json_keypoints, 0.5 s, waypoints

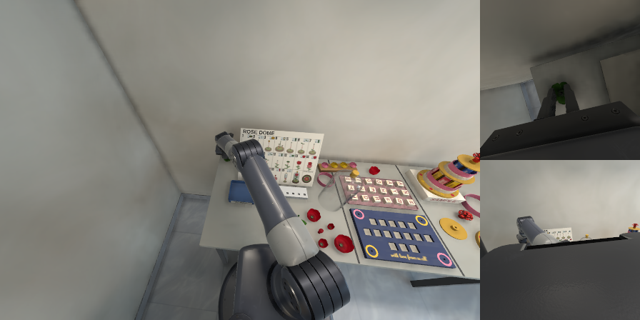R 697 311 19, 30 0 -96, 0 -100 -1, 19. Base. Head 6 50. Camera 18 162 824, 63 6 -77, 10 -100 0
{"arm": {"points": [661.9, 310.6, 133.4, 697.4, 330.4, 18.9, 697.2, 291.8, 18.6]}, "base": [0.0, 0.0, 0.000], "head": [0.099, 0.878]}

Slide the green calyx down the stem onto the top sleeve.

{"arm": {"points": [662.0, 310.8, 133.8, 697.2, 326.1, 19.1, 697.1, 295.9, 19.0]}, "base": [-0.1, -0.3, 0.000]}
